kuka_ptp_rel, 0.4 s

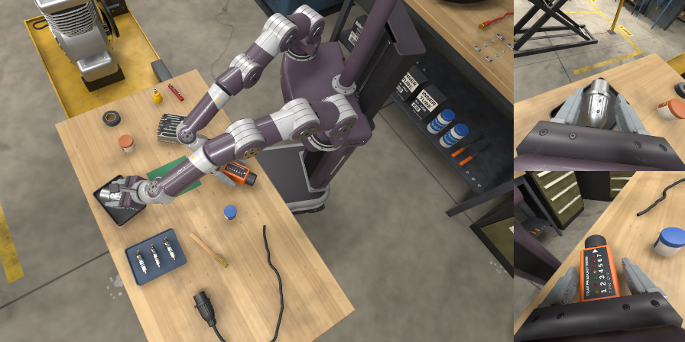R joints -35 70 30 18 -130 -89 -125, 366 235 27, -67 47 -57, 56 83 1, 80. L joints 15 66 10 47 -105 -29 -90, 763 274 71, 75 -28 -60, -29 -95 8, 58. Torso joints 719. Base. Camera 465 681 1060, -15 -39 -91, -98 18 9

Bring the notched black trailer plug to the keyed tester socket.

R: PTP_REL {A1 0.05, A2 -2.24, A3 1.42, A4 0.97, A5 0.06, A6 0.28, A7 0.27}
L: PTP_REL {A1 -0.17, A2 4.98, A3 0.92, A4 -4.24, A5 2.98, A6 0.52, A7 -3.29}
L: GRIP(60.1)
